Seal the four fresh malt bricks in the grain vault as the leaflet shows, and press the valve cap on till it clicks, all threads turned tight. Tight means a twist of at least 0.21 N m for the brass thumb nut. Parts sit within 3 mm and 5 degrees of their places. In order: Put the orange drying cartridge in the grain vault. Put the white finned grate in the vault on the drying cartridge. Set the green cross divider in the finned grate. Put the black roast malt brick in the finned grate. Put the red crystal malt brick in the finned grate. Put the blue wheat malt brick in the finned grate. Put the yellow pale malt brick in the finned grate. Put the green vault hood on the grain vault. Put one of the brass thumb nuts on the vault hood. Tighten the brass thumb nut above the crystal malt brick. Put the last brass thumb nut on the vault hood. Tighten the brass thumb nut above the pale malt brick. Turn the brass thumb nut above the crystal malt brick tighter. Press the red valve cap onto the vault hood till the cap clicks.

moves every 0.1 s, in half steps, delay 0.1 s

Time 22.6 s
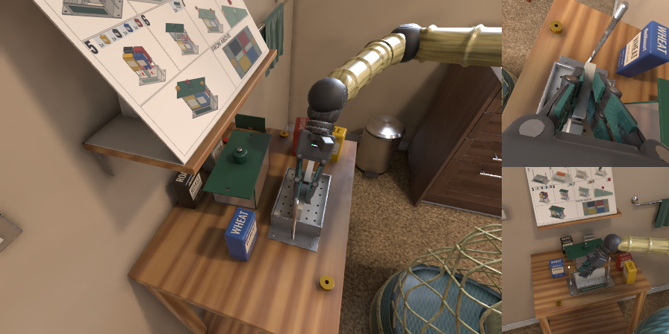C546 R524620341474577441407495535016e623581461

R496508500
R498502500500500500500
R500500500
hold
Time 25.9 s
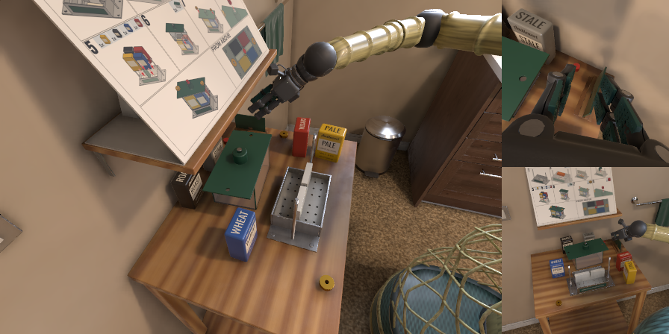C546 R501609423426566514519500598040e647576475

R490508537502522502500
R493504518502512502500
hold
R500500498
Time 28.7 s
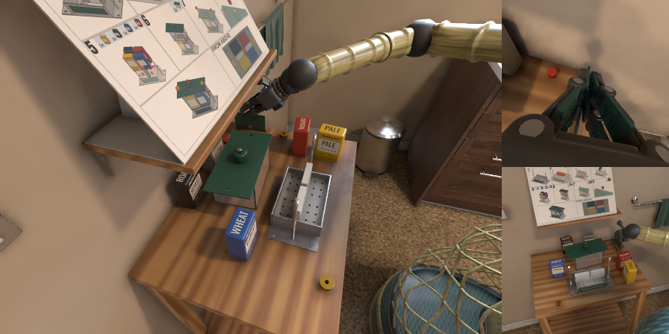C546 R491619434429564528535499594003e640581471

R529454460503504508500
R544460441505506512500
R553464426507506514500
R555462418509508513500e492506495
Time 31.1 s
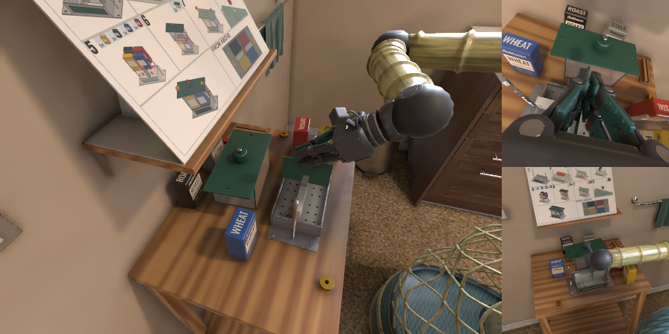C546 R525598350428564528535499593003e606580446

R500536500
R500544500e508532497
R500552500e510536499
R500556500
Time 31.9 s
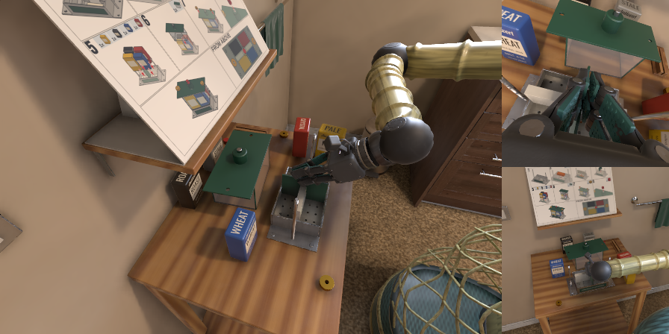C546 R525614351428564527535500593003e610590446

hold
R500500498500500500540
R500500498500500500540
R500500500500500500540
R500498500500500500534
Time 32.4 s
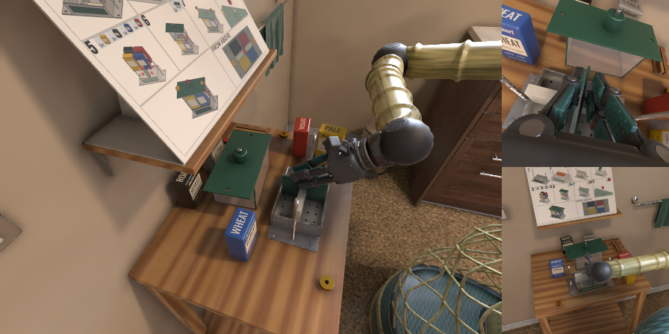C546 R525615351428564527535500594026e610590446

hold
hold
hold
hold
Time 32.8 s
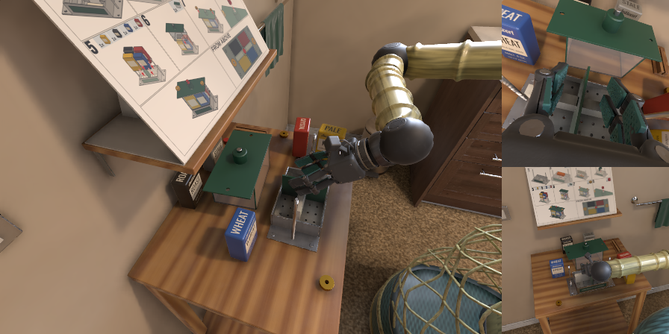C546 R525614351428564527535500594060e610590446

R510486495
R522468493
R527456488
R523454488
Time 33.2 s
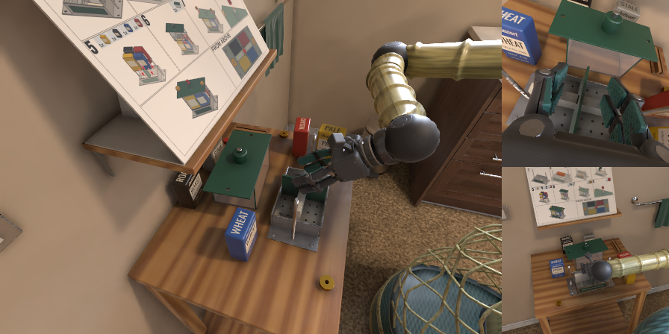C546 R527611350428564527535500594060e609588446

R501462490
R472470496502500502500
R438482502502498504500
R412492506502496506500e487496487
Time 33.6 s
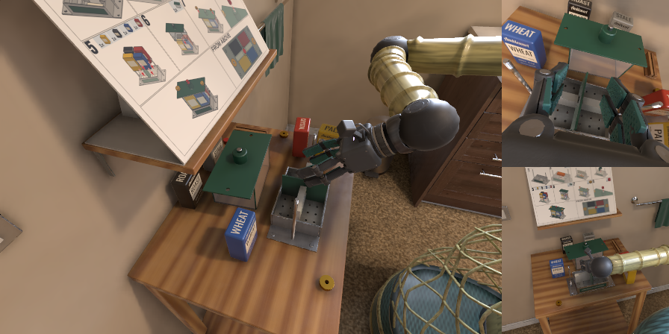C546 R527603348428563528535500594060e606584445

R398500507500496506500e485498483
R392504509500496506500e481492479
R390506511502496506500e481496479
R390508511503496508500
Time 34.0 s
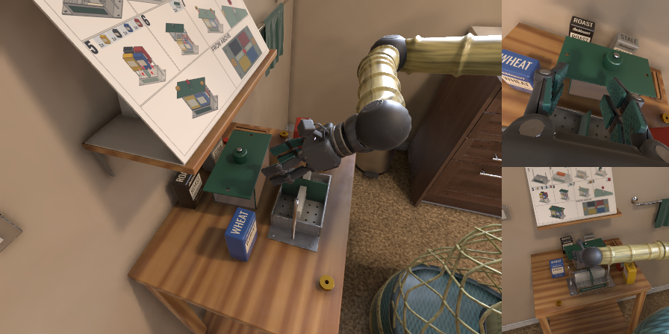C546 R506602350425561527533499594060e603582441

R391508513501496508500
R393508517500494506500
R393508521502494506500
R395508523502496506500
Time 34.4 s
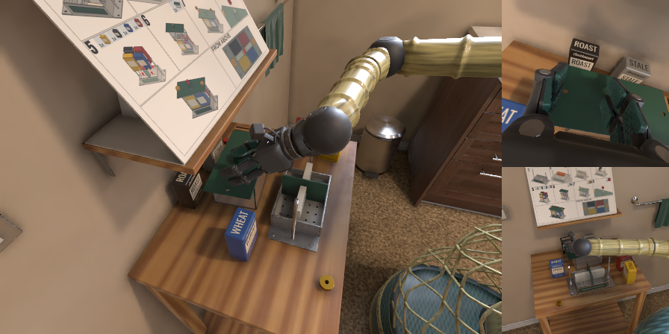C546 R482604353422558525531499595060e597581435

R405506522500496506500e480502471
R417504519e482502473
R437502516e484504475
R457502511500498504500e489502483
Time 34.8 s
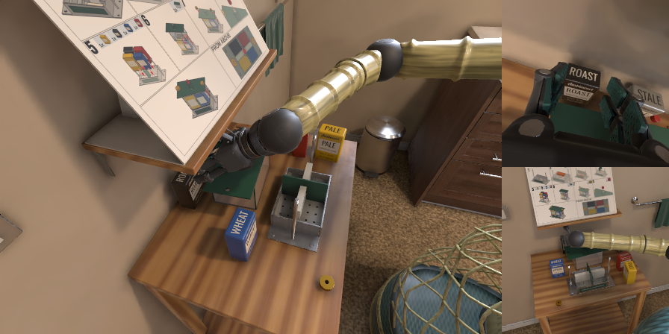C546 R461606358420555524529499596060e592580429

R478502505
hold
hold
R500500500
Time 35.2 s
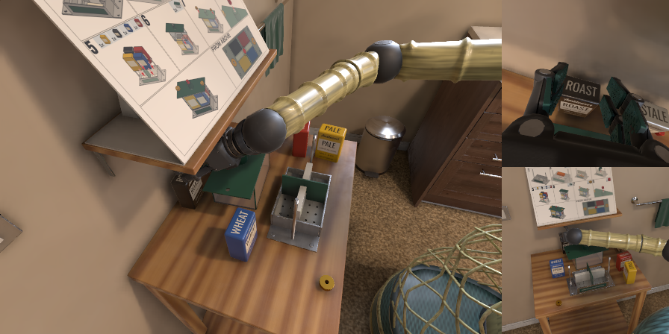C546 R455606359419554524528499596060e591580426

R498500500500500500538
hold
hold
hold
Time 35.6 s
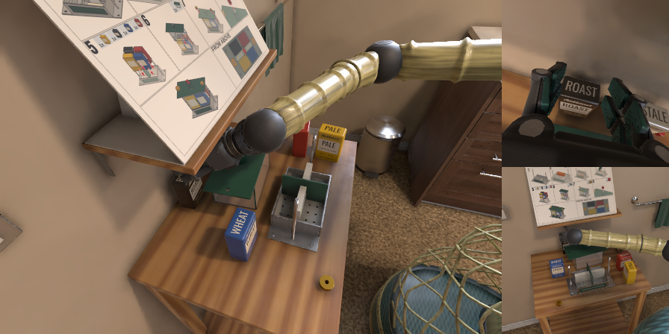C546 R455606359419554524528499596074e591580426

hold
hold
R500502500
R492512503
R482524505
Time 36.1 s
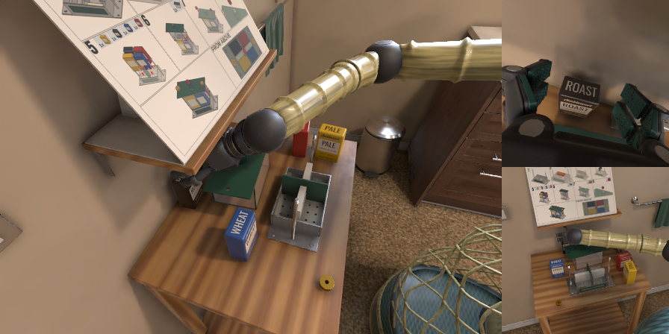C546 R455606359419554524528499596098e591580426

R472536506
R468540506
R474532506
R482522505
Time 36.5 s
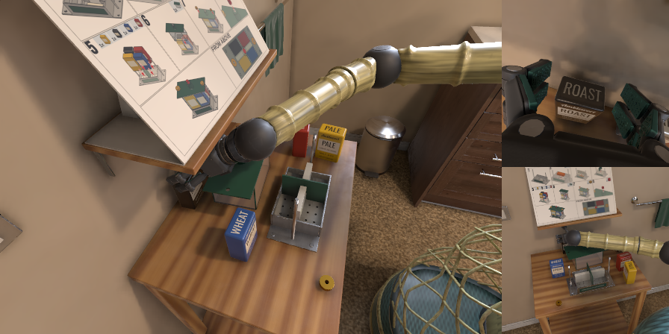C546 R450613361419554524528499596098e590583423

R492510503
hold
hold
R500500500500500500472
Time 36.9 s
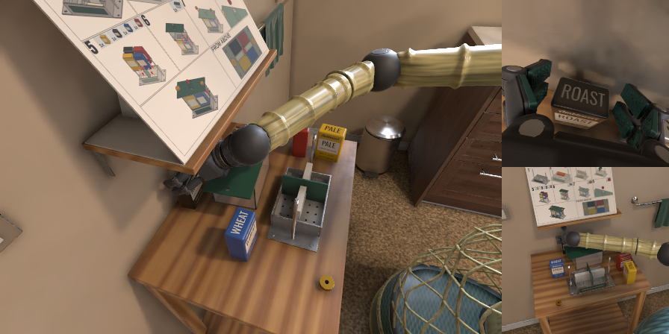C546 R448616361419554524528499596098e589584422

R500500500
hold
hold
hold
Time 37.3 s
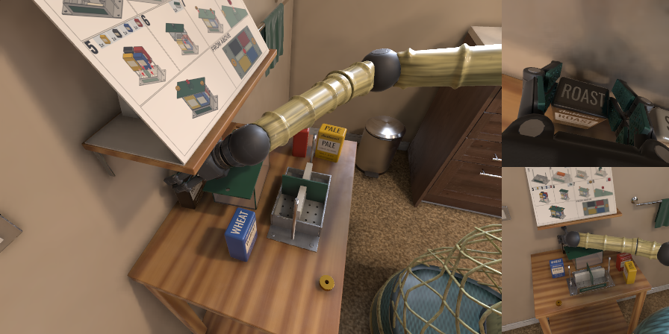C546 R448616361419554524528499596076e589584422

hold
R500500500500500500492
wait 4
R501486492500498502500
R503472480500496504500
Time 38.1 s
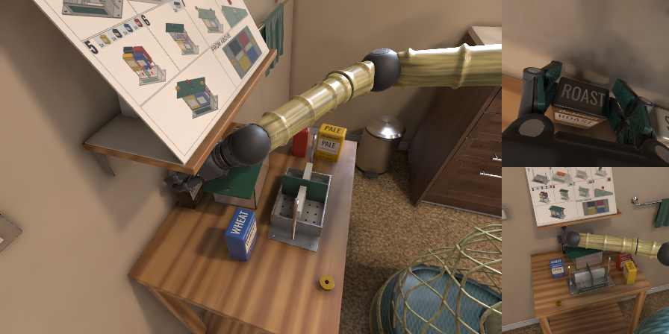C546 R448616361419554524528499596075e589584422

R507460451501494512500
R511456423503490520500e493508484
R520456408504486526500
R530456406504486530500
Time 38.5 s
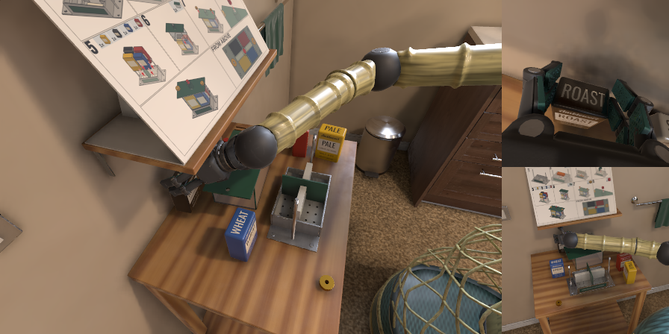C546 R449609352414547520523500597075e588583420

R549456417506492530500
R566454430506498524500
R579448451503504514500
R584440472500508504500
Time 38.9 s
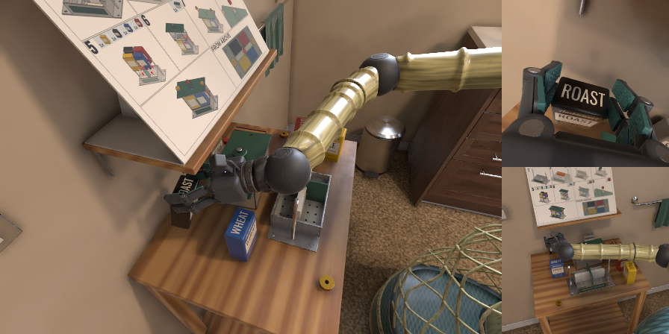C546 R459599333405528516516501599075e588586419

R584434492500510494500
R585434508497512484500e505474520
R590450520495514480500e510480523
R594472530495514478500e514486527
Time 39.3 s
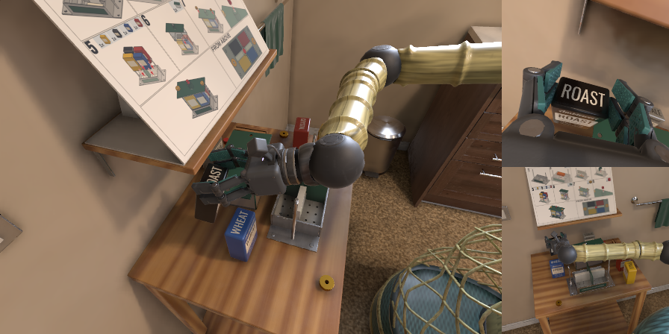C546 R477586330407531521523501597075e589581422

R599490538497512478500
R601504539497512478500
R593512538495512482500
R582516533495510484500
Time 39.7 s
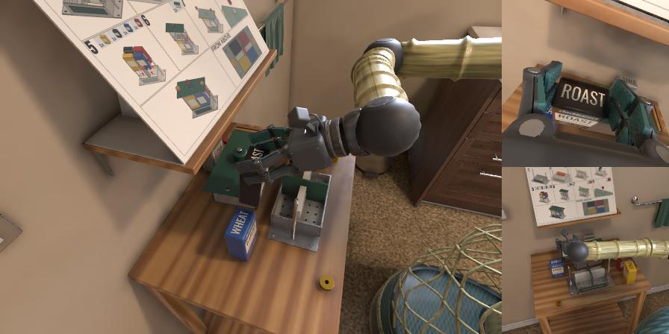C546 R499583337415545527531500595075e594580430

R562514526497506486500
R543508519499504490500
R523504511
R506502504500502498500
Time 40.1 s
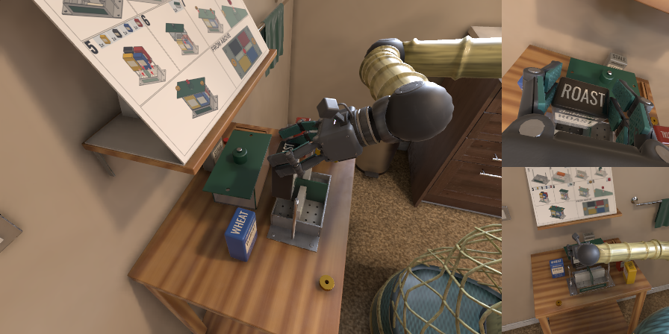C546 R513586343421553530535500594075e598582436

hold
hold
R498512498
R496526498
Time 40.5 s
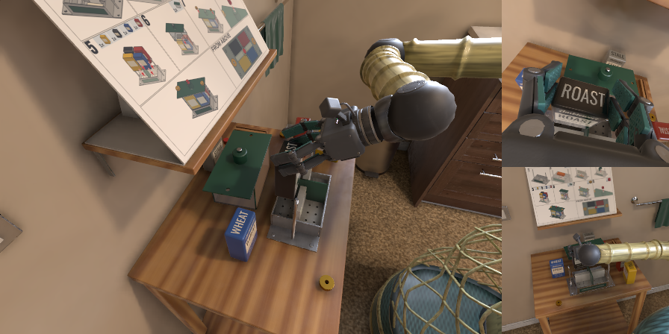C546 R514586343422554530536500593075e598582436

R496540502
R500546504498500502500
R504544504e514534505
R506536502500500500500
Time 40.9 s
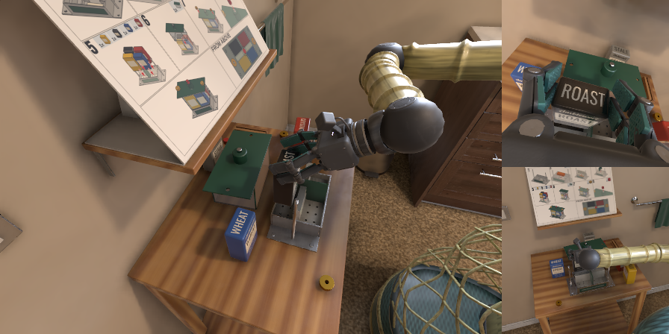C546 R513594344421554530536500593075e600586437

R504532498
R504530498
R502532500
R502530500
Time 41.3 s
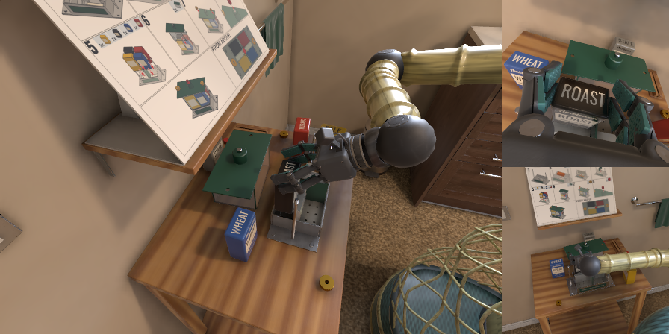C546 R514602344421554530536500593075e602591437

R500524500
R500516498
R500508498
hold
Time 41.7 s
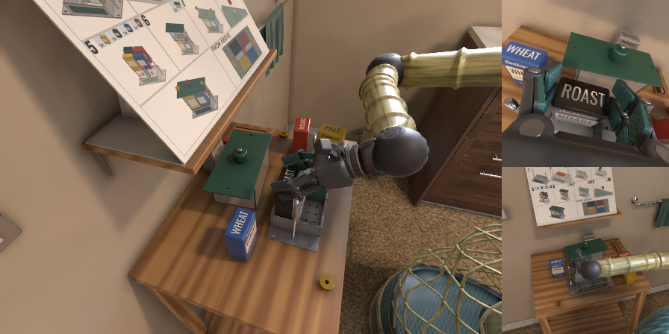C546 R514607344421554530536500593075e603594437

hold
R502500500500500500510
R502500500500500500504
hold
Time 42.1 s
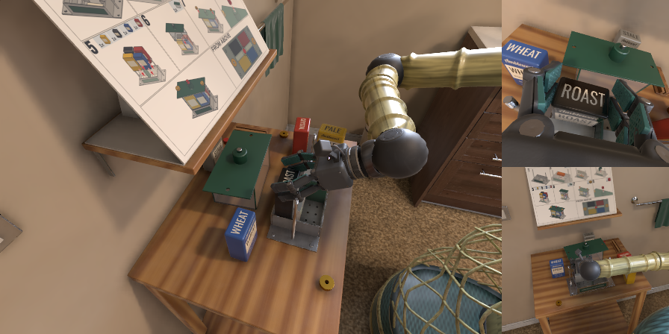C546 R514608344421554530536500593079e603594437

hold
hold
hold
R512486495
R523470490
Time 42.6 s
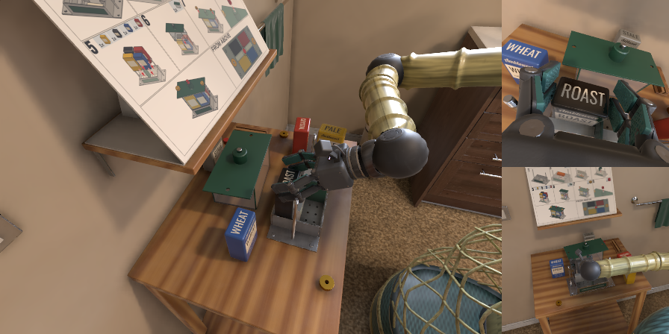C546 R514608344421554530536500593080e603594437

R531458488
R535454488500498500500
R536460500500492498500
R533466516500482498500
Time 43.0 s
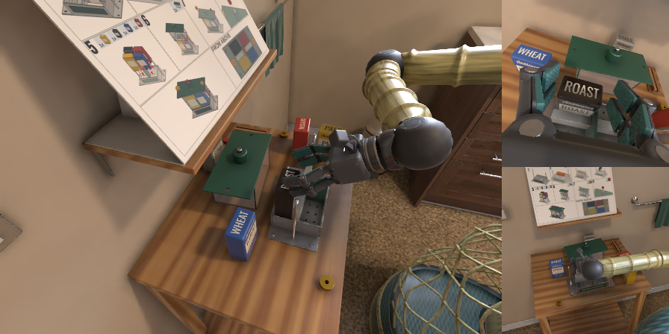C546 R520600342421554530535500594080e602590437

R527478538500470496500
R520488555498460494500e592492594
R518496561498456494500e609494599
R516498563500454494500e617486597
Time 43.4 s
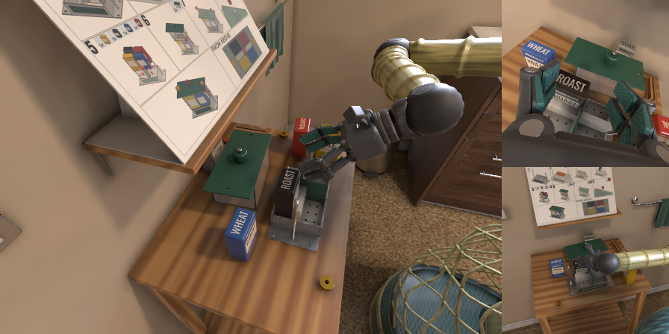C546 R526595348418556513515500599080e614587451

R516498563500452494500e618478586
R516500565500452494500
R516504567500452494500
R514506567500452494500
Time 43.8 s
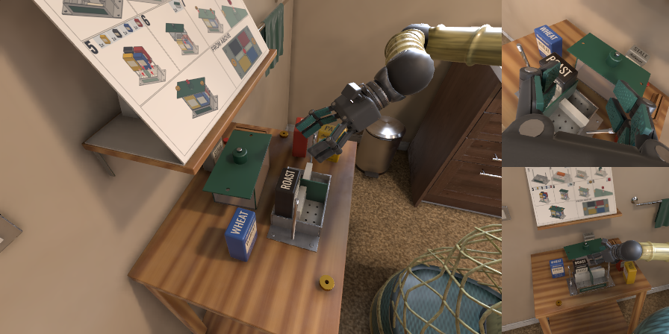C546 R529595360421560488485500599080e638583470

R514506565500452494500e595466546
R512506567500452494500
R513510569502454494500e566462528
R509510572504456496500e549474519
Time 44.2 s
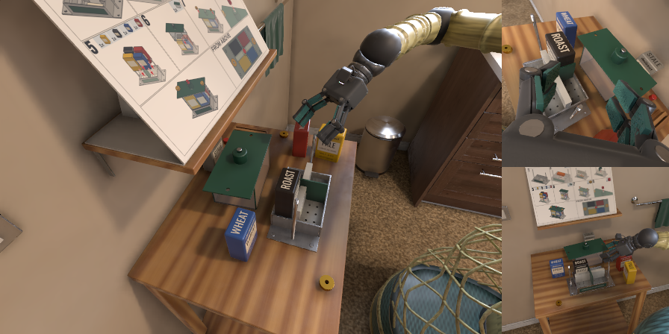C546 R533596374433564463452501588080e659575480

R507512574504454496500e535486512
R503514576504454496500e518496505
R501516578504454498500
R499518578506454498500
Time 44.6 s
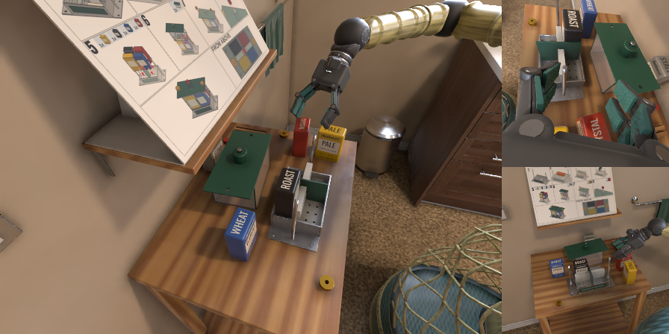C546 R535599392453567442423501564080e667571483

R501520572506456498500
R500516564504460498500
R499514550504470498500
R498510536504480500500
